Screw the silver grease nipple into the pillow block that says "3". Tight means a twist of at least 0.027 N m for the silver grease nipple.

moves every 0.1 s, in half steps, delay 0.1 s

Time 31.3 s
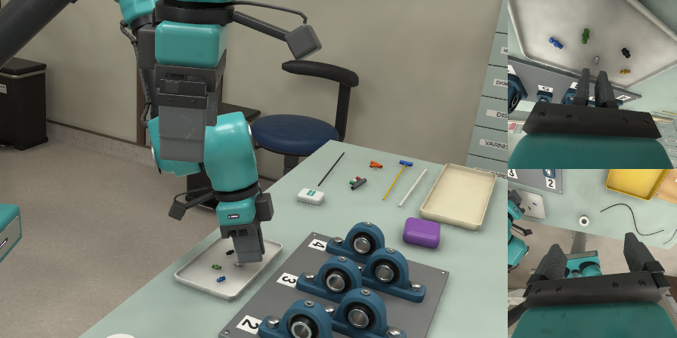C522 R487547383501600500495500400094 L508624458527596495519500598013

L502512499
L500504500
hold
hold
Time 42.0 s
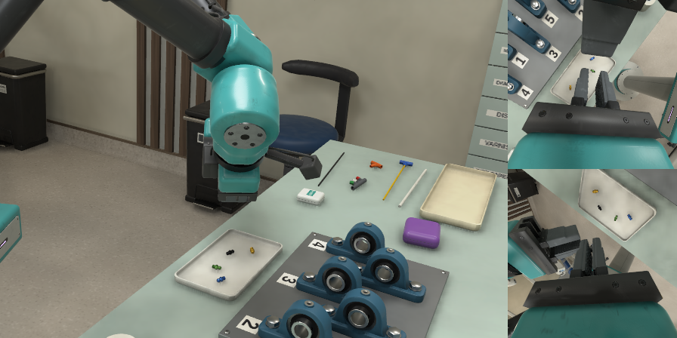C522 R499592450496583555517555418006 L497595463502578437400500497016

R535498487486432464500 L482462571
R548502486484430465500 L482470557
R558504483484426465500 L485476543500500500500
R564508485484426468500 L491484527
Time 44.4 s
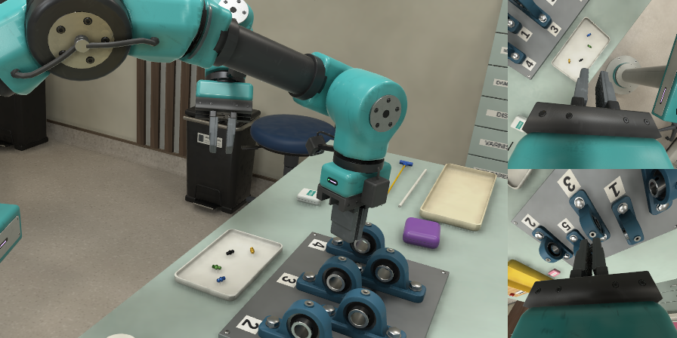C522 R541601440500600501577500564006 L492586481502578437400500496016

R500524500
R500526500
R500522500
R500518500
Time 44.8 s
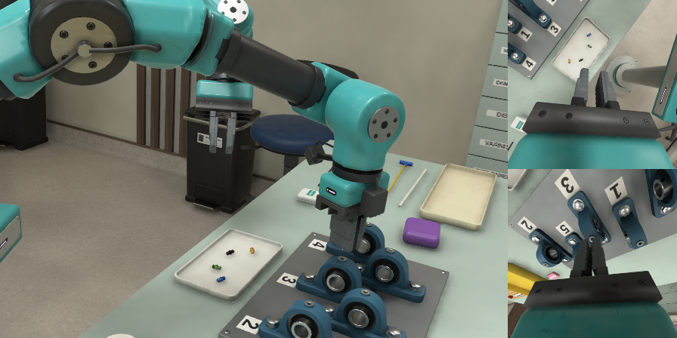C522 R541606440499600500577500564006 L492586481502578437400500496016

R500512500
R500510500
R500508500
R500506500
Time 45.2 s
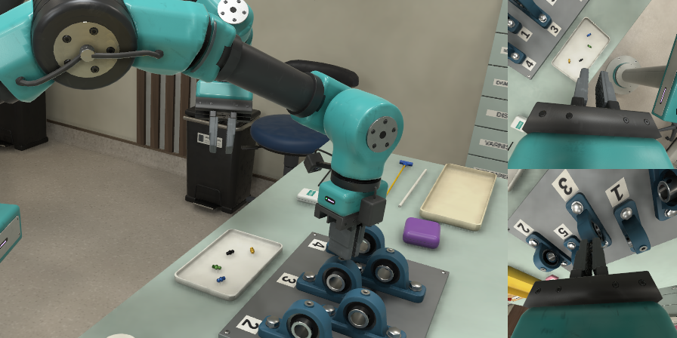C522 R541608440500600500577500564006 L492586481502578437400500496016

R500504500
hold
hold
R500504500499544498500
R500504500497588499500
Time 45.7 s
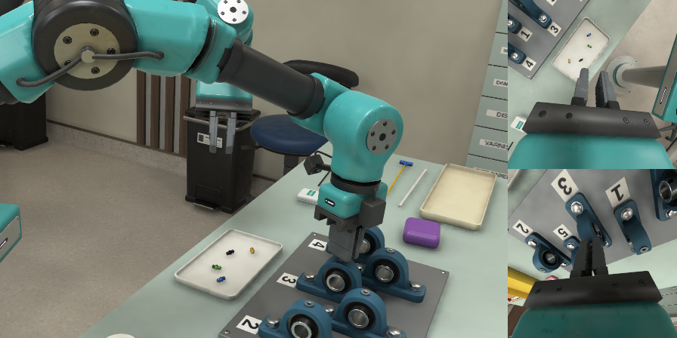C522 R541609440500600500584500554006 L492586481502578437400500496016

R500504500498604501500
R500504500500606500500
R500504500500606500500
R500504500498606501500
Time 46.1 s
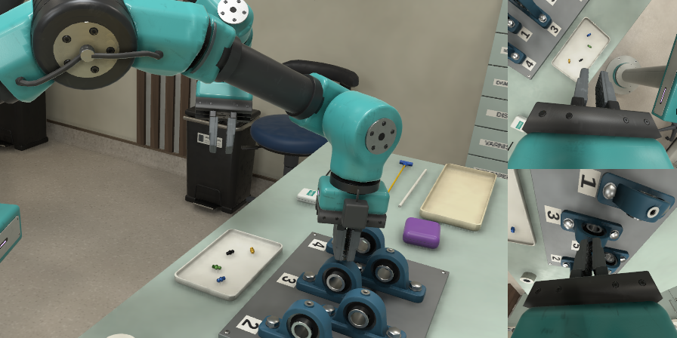C522 R541609440500600500598500478006 L492586481502578437400500496016

R500504500498606501500
R500502500500606500500
R500502500500608500500
R500502500500606500500
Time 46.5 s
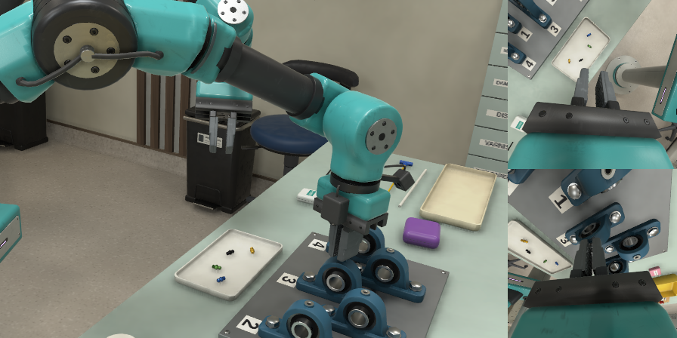C522 R541609440500600500552500414006 L492586481502578437400500496016

R500502500498604501500
R500502500498604501500
R500502500499606498500
R500502500499604498500
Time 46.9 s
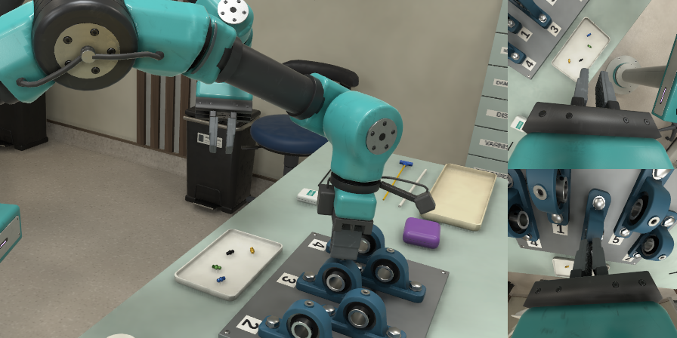C522 R541609440500600500476500403006 L492586481502578437400500496016

R500502500500606500500
R500502500498606501500
R500502500498606501500
R500502500500606500500
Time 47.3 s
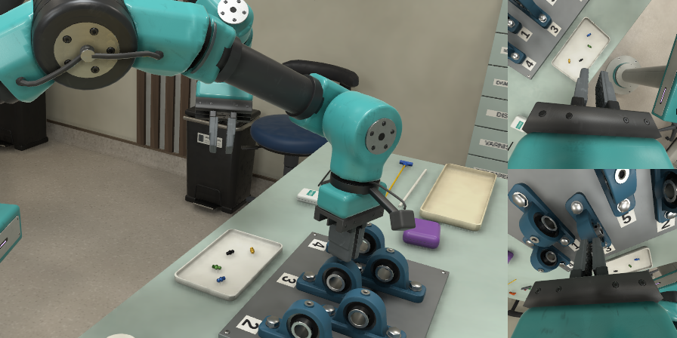C522 R541609440500600500413500451006 L492586481502578437400500496016

R500502500500604500500
R500502500500606500500
R500502500498606501500
R500502500498608501500
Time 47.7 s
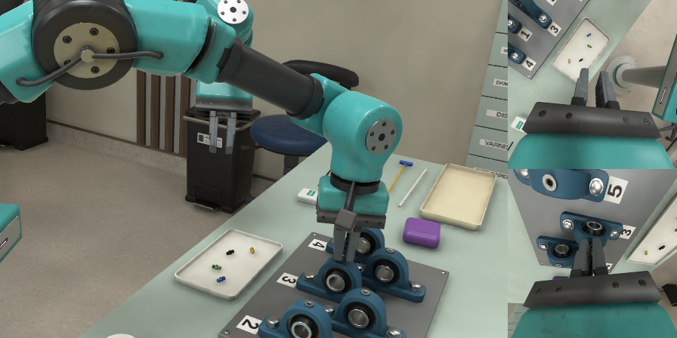C522 R541609440500600500404500527006 L492586481502578437400500496016

R500502500497600499500
R500502500499564498500
R500502500500524500500
hold
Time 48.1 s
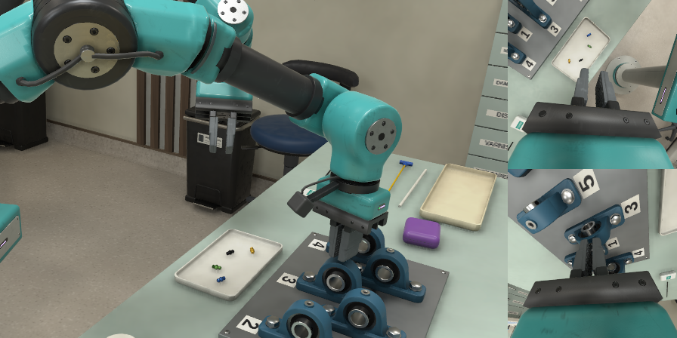C522 R541609440500600500428500569006 L492586481502578437400500496016

hold
R500502500500500500510
R500502500500500500507
hold
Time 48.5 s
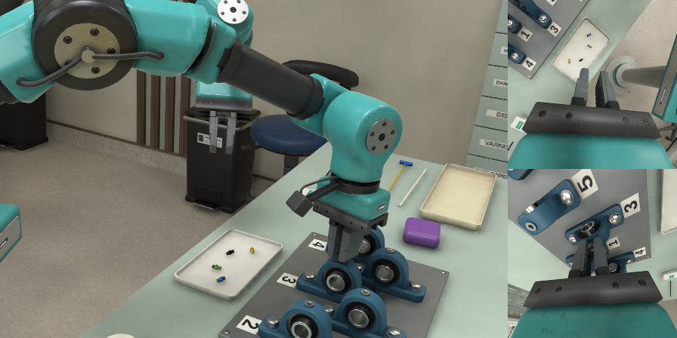C522 R541609440500600500429500570013 L492586481502578437400500496016

R500500500500498500500
R500498500500478500500
R500498500500438500500
R500500500502408499500
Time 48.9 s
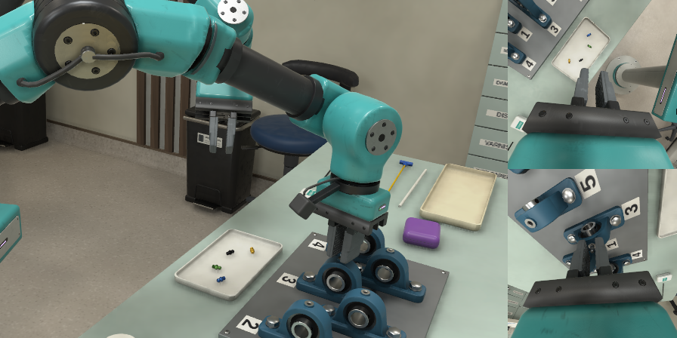C522 R541609440500600500415500553013 L492586481502578437400500496016

R500500500502398499500
R500500500500396500500
R500500500500394500500
R500500500501396502500
